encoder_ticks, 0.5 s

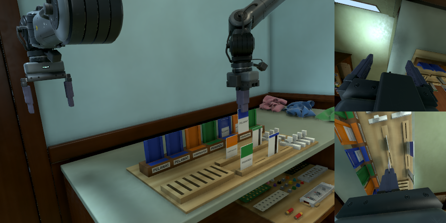R joints 49 55 -98 108 -53 -34 43, 295 -270 175, 0 0 -100, -100 0 0, 1. L joints 16 1 3 83 2 -100 -5, 526 276 259, 0 0 -100, 0 -100 0, 94. Torso joints 692. Base. Camera -225 380 349, 82 -54 -20, -56 -82 -9
2605,2674,930,3271,1444,1666,2535,1,2234,2062,2079,2996,2076,914,1986,94,692,0,0,2048

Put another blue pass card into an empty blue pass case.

2697,2517,990,3261,1231,1701,2743,0,2233,2062,2079,2996,2076,914,1987,94,692,0,0,2048
